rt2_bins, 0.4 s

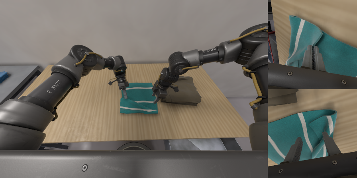R 455 -141 893, -6 21 -98, -100 -3 6, 50. L 502 62 840, -60 -23 -77, 78 3 -62, 3. Base. Head 0 52. Camera 125 0 1419, 62 0 -79, 0 -100 0

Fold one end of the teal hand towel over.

0 130 127 127 128 119 128 139 135 128 121 128 132 128 241 128 128 128 128 128
